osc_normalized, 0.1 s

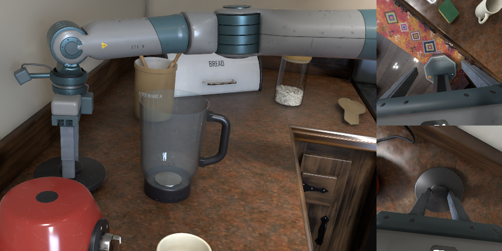R 646 -693 47, 0 0 -100, -50 -87 0, 50. L 440 -46 280, 0 0 -100, 0 -100 0, 128. Camera 949 68 510, -57 -72 -40, -80 59 9

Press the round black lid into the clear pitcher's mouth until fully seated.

[-0.004, 0.002, 0.116, 0.000, 0.000, 0.000, 0.38, 0.000, 0.000, 0.000, 0.000, 0.000, 0.000, -1.00]
